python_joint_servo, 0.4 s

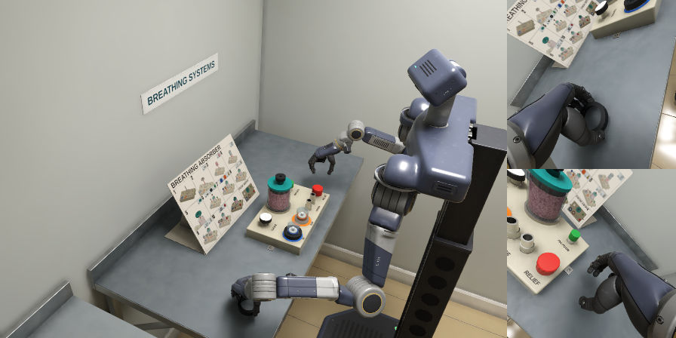R joints 96 45 -94 118 46 -69 2, 413 -279 929, 0 1 -100, 97 25 0, 50, tips 15 14 124, 24 79 125, 7 80 125, -9 40 66, -21 39 59. L joints 84 32 -49 80 -121 90 108, 402 431 851, 0 0 -100, -76 65 0, 60, tips 15 -9 124, 21 -83 125, 4 -85 125, -13 -80 121, -27 -88 110. Torso joints 629. Base. Camera 51 1197 1928, 35 -75 -56, -90 -44 3
right.servo_j([1.679, 0.779, -1.639, 2.052, 0.806, -1.212, 0.037])
right.gripper.move(0.050)
right.move_thumb(0.015, 0.014, 0.124)
right.move_index(0.024, 0.079, 0.125)
right.move_middle(0.007, 0.080, 0.125)
right.move_ring(-0.009, 0.040, 0.066)
right.move_little(-0.021, 0.039, 0.059)
left.servo_j([1.469, 0.551, -0.863, 1.389, -2.105, 1.563, 1.886])
left.gripper.move(0.060)
left.move_thumb(0.015, -0.009, 0.124)
left.move_index(0.021, -0.083, 0.125)
left.move_middle(0.004, -0.085, 0.125)
left.move_ring(-0.013, -0.080, 0.121)
left.move_little(-0.027, -0.088, 0.110)
torso.move(0.629)
base.move(0.000, 0.000, 0.000)

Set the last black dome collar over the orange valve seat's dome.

right.servo_j([1.678, 0.779, -1.638, 2.051, 0.807, -1.213, 0.037])
right.move_middle(0.007, 0.079, 0.125)
right.move_ring(-0.010, 0.040, 0.065)
right.move_little(-0.021, 0.039, 0.058)
left.servo_j([1.465, 0.542, -0.924, 1.635, -2.080, 1.673, 2.063])
left.gripper.move(0.045)
left.move_thumb(0.015, -0.030, 0.122)
left.move_index(0.020, -0.072, 0.125)
left.move_middle(0.004, -0.078, 0.124)
left.move_ring(-0.012, -0.077, 0.122)
left.move_little(-0.027, -0.089, 0.109)
base.move(0.000, 0.000, -0.001)
